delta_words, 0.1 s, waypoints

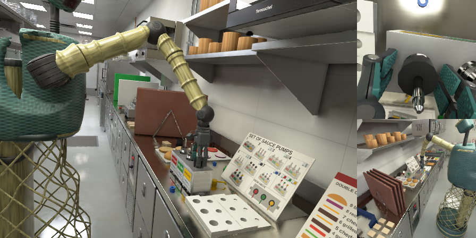R 144 399 1074, 0 100 0, -20 0 98, 68. Base. Camera 544, 2 19 98, 99 -11 0

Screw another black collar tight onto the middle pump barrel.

R right 1 up 52 B500500500
